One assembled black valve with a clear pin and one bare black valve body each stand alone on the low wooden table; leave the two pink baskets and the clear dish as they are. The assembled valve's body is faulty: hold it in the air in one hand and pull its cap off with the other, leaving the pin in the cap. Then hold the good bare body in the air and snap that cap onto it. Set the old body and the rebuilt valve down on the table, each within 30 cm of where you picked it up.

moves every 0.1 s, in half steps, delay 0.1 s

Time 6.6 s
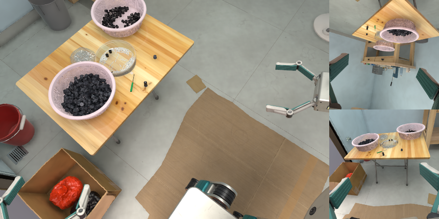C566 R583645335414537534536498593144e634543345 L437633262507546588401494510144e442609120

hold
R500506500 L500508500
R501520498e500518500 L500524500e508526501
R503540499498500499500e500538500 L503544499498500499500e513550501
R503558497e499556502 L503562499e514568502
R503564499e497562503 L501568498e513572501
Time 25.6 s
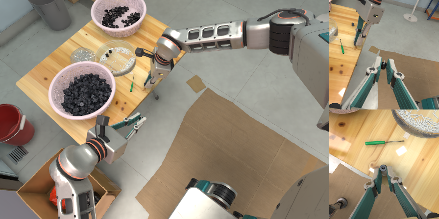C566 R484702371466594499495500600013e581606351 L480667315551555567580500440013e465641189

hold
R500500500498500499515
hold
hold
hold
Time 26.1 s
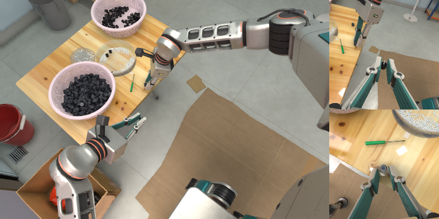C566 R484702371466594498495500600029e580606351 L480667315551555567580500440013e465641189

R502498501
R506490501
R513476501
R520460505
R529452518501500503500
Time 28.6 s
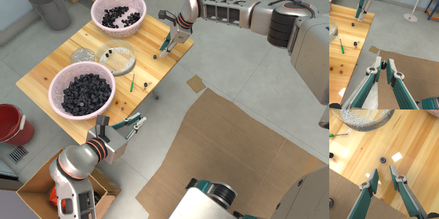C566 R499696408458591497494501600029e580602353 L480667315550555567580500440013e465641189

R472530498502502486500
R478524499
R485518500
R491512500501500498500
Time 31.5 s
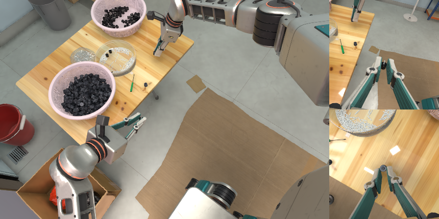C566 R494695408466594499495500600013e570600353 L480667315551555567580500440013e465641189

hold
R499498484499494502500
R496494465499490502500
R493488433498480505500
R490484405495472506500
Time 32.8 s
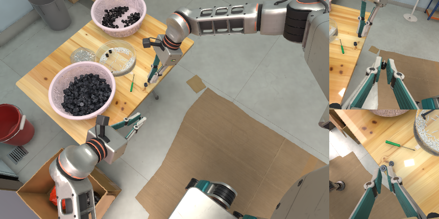C566 R489688366461590479455502590013e588598354 L480667315551555567580500440013e465641189

R487476360493458510500
R486476362494458508500
R486474362494460508500
R485472368494462508500
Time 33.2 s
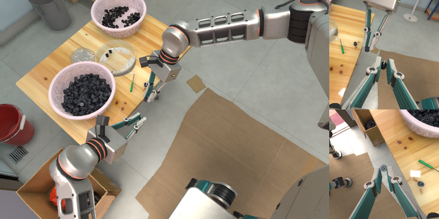C566 R486684343463587468436501577013e589598354 L480667315551555567580500440013e465641189

R487468384494468508500
R488466406495474506500
R491466439
R494470464497492501500
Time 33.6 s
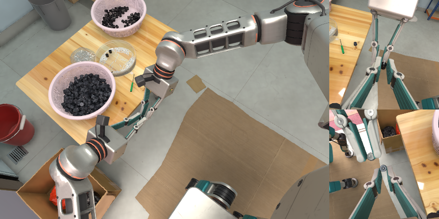C566 R484679324466585459423500563013e587599354 L480667315551555567580500440013e465641189

R499478484
R499484493
hold
hold
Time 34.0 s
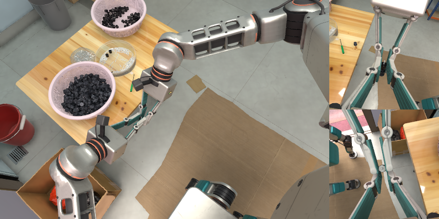C566 R483675319467584457420500561013e586599354 L480667315551555567580500440013e465641189

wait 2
R499500502
R501498503
R501496503
R501492503
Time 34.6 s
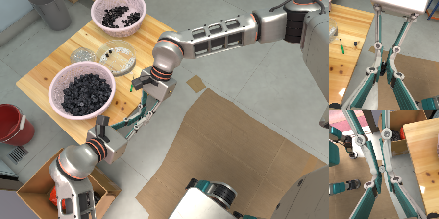C566 R483674319467584456420500561013e586598354 L480667315551555567580500440013e465641189

R501490503
R501488503
R501490503 L500502500
R501490503 L501506498
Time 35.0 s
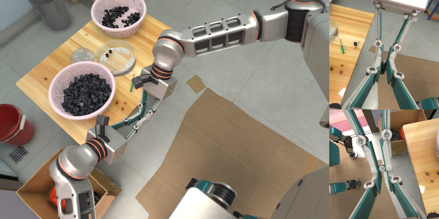C566 R483673320467584457420500561013e587598355 L480667315550555567580500440013e465641189

R501490503 L499510497
R501488503 L499512497
R501486503 L497516497
hold
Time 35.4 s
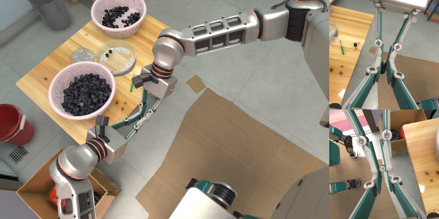C566 R484672320468584457420500561013e587597355 L480667315551554567580500440013e465642189

hold
hold
R499486502 L498520495
L498522495
R499484502 L496524494
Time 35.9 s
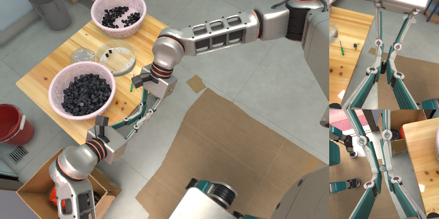C566 R484672320468585457420501561013e587597355 L480667315551553568580500439013e465642189

R499484502
R501482503 L496526494
hold
hold
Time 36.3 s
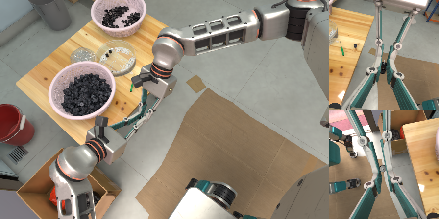C566 R484671320468585457420500561014e587597355 L480667315551552568580500439013e465642189

L498526495
hold
hold
R501490503 L498520495
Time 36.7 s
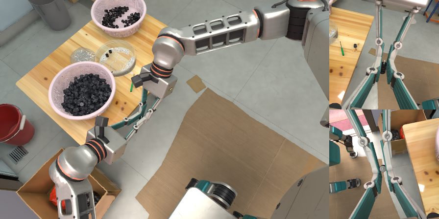C566 R484671320468585457420500561013e587597355 L480667315552552568580500439013e465642189

R499494502 L498514495
R499496502 L499510497
R499500502 L501506498
R502502501499500502500 L503504499
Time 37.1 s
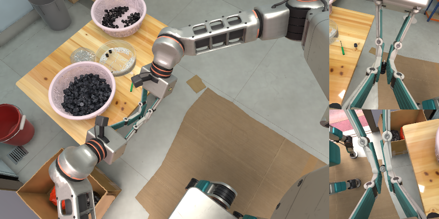C566 R484671320468584457420500561013e587597355 L480667315551553568580500440013e465642189

R502502501
L503502499
L503502499498500499515
hold
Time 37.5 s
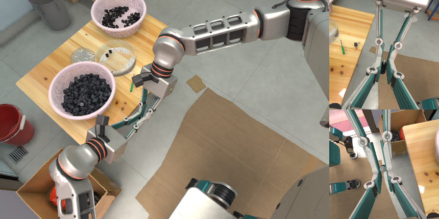C566 R484671320467584457420500560013e587597355 L480667315550554567580500440013e465641189

L501502498
hold
L500500500500500500505
L495496496
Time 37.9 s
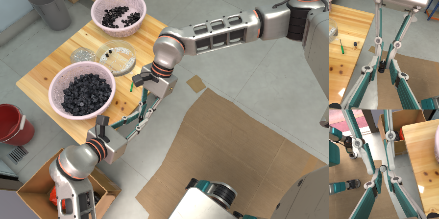C566 R484671320467584457420500561013e587597355 L480667315551555567580500440031e465642189

L493494490503500499508
L489492486507500494500
L486496483513500491504
L486502483520500485500
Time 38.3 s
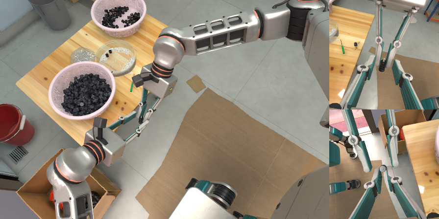C566 R484671320467584457420500560013e587597355 L479666313551552568580500440044e465642188

L489510486527502479505
L491516487530500477500
L492518490530500477500
L493514492526498481500
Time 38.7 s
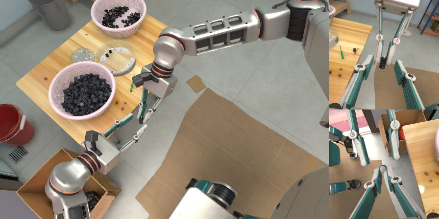C566 R484671320467584457420500561013e587597355 L477668311557536574579500439050e468645183

L494510495523500488500
L497506497525504507500
L498504499534510531503
L500502500550518560500
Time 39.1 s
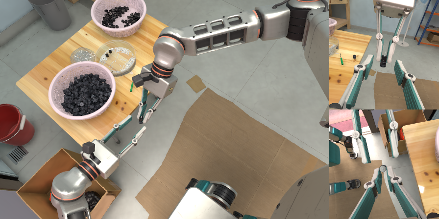C566 R484671320467584457420500561013e587597355 L476669310559523578579506439050e471646182

L500502500563524584500e483498494
L500500500573528599500
L500500500579530606500
L498500499581532607500
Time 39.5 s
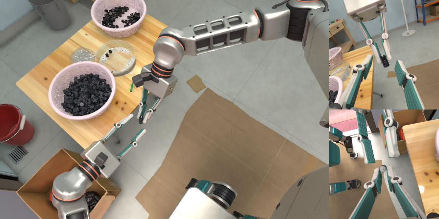C566 R484671320467584457420500561013e587597355 L476670310559523578555559441053e468646181

L500500500578532604500e481496494
L500500500569526591500
L500500500555520571500
L505500504537514545500
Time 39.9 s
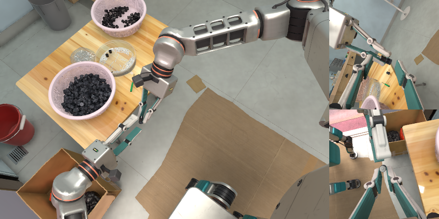C566 R484671320467584457420500561013e587597355 L476670310559523578502595470053e465645180

L508502510
L514506517
L517506521
L515506520
